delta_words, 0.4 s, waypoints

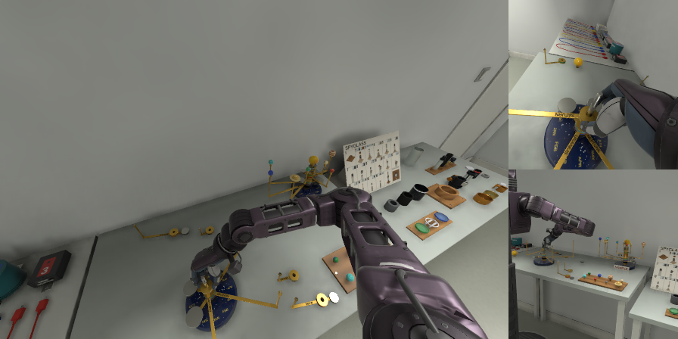R -128 524 165, -2 93 -37, -100 0 5, 17, tips 13 18 104, 12 57 105, 5 38 52, -8 35 47, -18 35 43. Base. Camera 636, 0 63 78, 100 0 0

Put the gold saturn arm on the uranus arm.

R down 28 away 1 tipaway 0 close 16t501517496i502485496m500500500r500499501l500500500 B500500500
